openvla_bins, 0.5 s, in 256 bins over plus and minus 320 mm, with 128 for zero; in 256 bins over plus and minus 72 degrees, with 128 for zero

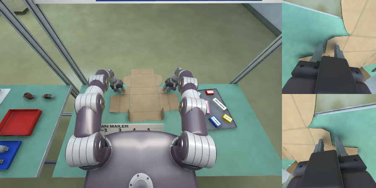R 228 -41 1035, -28 52 81, 96 11 26, 40. L -175 -29 1031, 28 51 81, 96 -19 -21, 40. Base. Head 0 58. Camera 884, 0 -53 -85

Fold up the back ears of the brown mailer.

122 129 129 128 128 128 109 134 128 129 128 128 128 110 128 128 128 128 128
